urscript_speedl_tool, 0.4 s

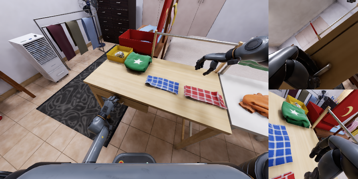R 409 352 447, -3 100 8, -39 -9 92, 36, tips 17 20 124, 26 73 125, 6 73 125, -15 73 121. L -135 607 382, 36 57 74, -23 82 -52, 16, tips 17 -32 123, 25 -63 124, 6 -67 124, -14 -64 121. Base. Head 0 50. Camera 1310, 0 77 64, 100 0 0

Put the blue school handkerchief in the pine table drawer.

speedl(in_tool([0.000, 0.000, 0.000, 0.00, 0.00, 0.00]), a=5) # right
rq_move(158) # right
set_thumb([0.000, 0.000, 0.000]) # right
set_index([0.000, 0.000, 0.000]) # right
set_middle([0.000, 0.000, 0.000]) # right
set_ring([0.000, 0.000, 0.000]) # right
speedl(in_tool([0.000, -0.005, 0.001, 0.00, 0.00, 0.00]), a=5) # left
rq_move(212) # left
set_thumb([-0.005, 0.039, 0.011]) # left
set_index([0.002, -0.001, 0.006]) # left
set_middle([0.000, 0.010, 0.003]) # left
set_ring([0.001, 0.014, 0.000]) # left
set_base([0.000, 0.000, 0.000])
set_head([0.00, 0.00])
